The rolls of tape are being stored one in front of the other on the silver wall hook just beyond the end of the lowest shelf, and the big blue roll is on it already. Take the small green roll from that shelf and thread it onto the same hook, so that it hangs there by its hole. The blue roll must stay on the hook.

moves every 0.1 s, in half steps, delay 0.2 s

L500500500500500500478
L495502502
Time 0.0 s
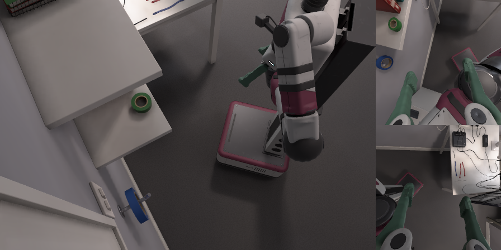C569 R559676497459591497480494598100e621665522 L539683359462591516554508583100e559667301

L485504503500498500500
L466508505
L444514509499496502500
L422522512499492502500
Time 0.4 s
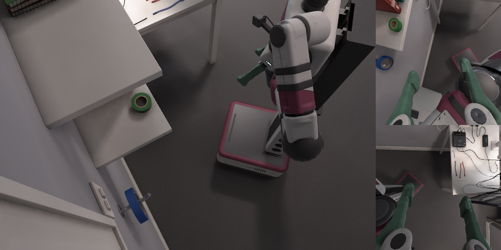C569 R560676497459591497481494598100e621665522 L537684359462591516554508584086e559667301

L406528513501492503500
L399534509503492504500
L396536505504492505500
L396538501505492507500
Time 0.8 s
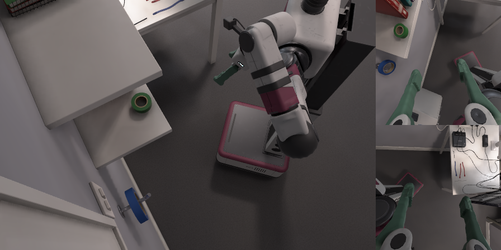C569 R559676497458591497481494598100e621665522 L519690362461591514550508586078e556665302

L397540495507494508500
L399540491507494508500
L399540487508494511500
L401538479510494512500
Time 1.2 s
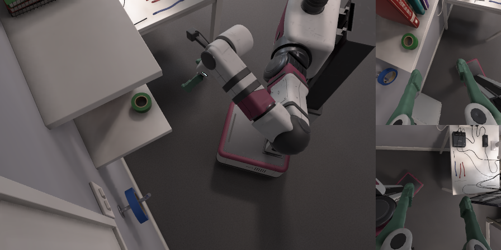C569 R559676497458591497481494598100e621665522 L497699361458590516545505589078e551664304

L402536472512492513500
L407530466510492512500
L422518464508494511500
L445508472507494508500
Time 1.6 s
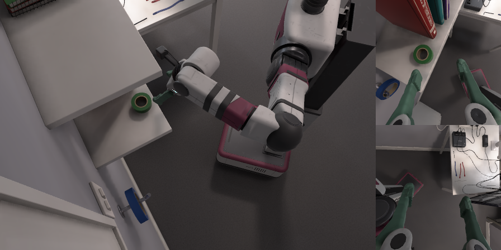C569 R559676497458591497481494598100e621665522 L476707356452585519540502592078e547664306

L465502480504496506500
L481498488502498505500
L493498496
hold
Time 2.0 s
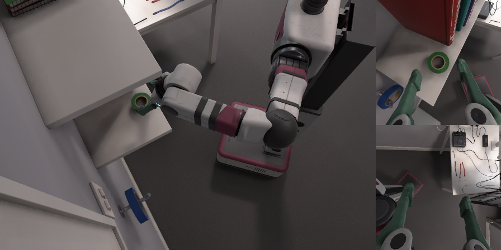C569 R559676497459591497480494598100e621665522 L465709350447582521537500593078e545663307

hold
L494504504
L488510505
L480516508
L474524511
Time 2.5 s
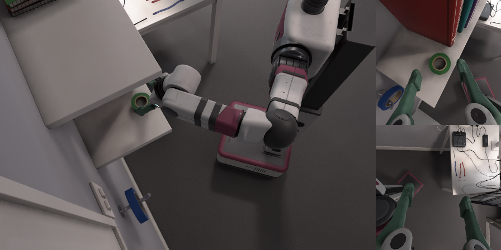C569 R559676497459591497480494598100e621665522 L464710350447582521537500593078e545662308

L474530511
L478530509
L485528503
L493524501
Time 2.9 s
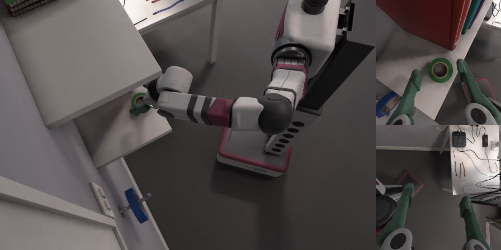C569 R559676497459591497481494598100e621665522 L459715352447582521537500593078e541656315

L497516501
L499508502
hold
hold
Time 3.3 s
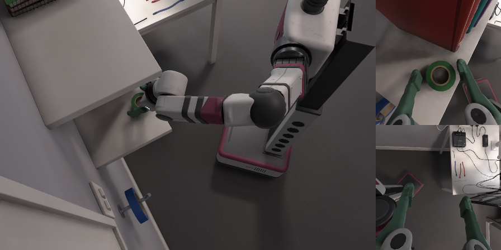C569 R559676497459591497480494598100e621665522 L457720353447582521537500593078e538656317

L500500500500500500469
hold
hold
hold
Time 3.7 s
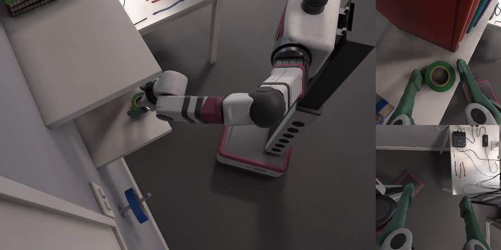C569 R559676497459591497481494598100e621665522 L457720353446582521537500593078e538656317

hold
hold
hold
hold
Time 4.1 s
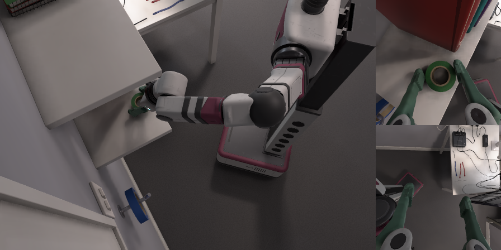C569 R559676497459591497480494598100e621665522 L457720353446582521537500593065e538656317

hold
hold
L500498500
L501490498
L503480499
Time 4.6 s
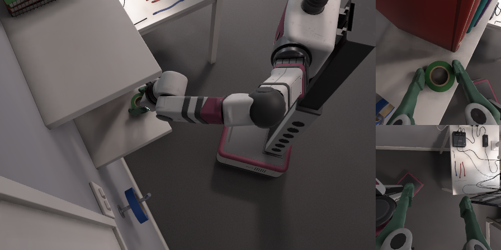C569 R559676497459591497480494598100e621665522 L457720353446582521537500593059e538656317

L508468497
L514460494
L517468493
L514480494
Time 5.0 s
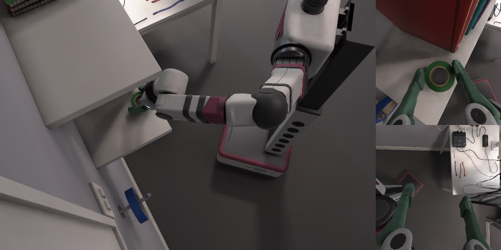C569 R559676497459591497480494598100e621665522 L457717353447582521537500593059e540656316

hold
hold
hold
hold
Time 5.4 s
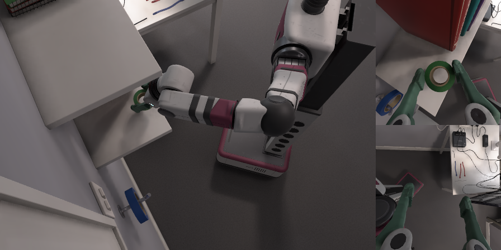C569 R560676497459591497480494598100e621665522 L460711351446582521537500593059e542657313

hold
hold
L503498499
L504498500
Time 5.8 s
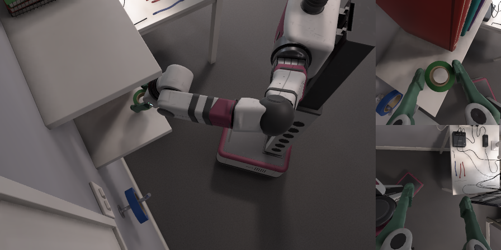C569 R559676497459591497480494598100e621665522 L460711352447582521537500593059e542657313

hold
hold
hold
L493498496501500503500
L485498490503498508500
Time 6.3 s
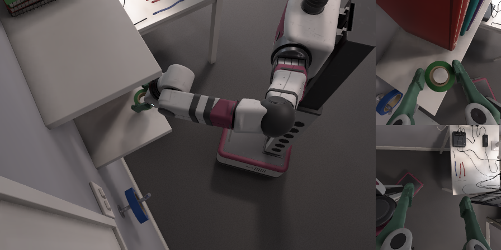C569 R559676497459591497481494598100e621665522 L461711352447582521537500593059e543658312

L472496479503496515500
L459494470505496525500
L446490461510494534500
L438486455512492538500
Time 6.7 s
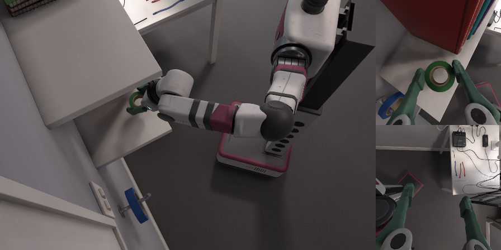C569 R559676497459591497480494598100e621665522 L456711348439577522535501594059e543660311

L438486450513492540500
L442484450514492543500
L449484451513490545500
L458484454513490545500
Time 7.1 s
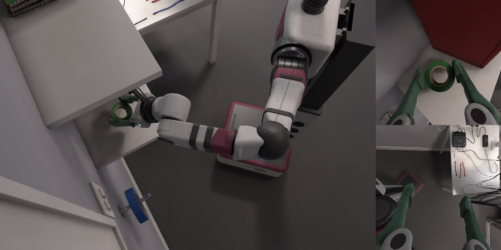C569 R559676497459591497480494598100e621665522 L443708338419554524530501595059e543671303

L472486459511490539500e506544483
L483488458510488534500e509536487
L490492461507488530500e513546484
L497494467505488525500e509556487
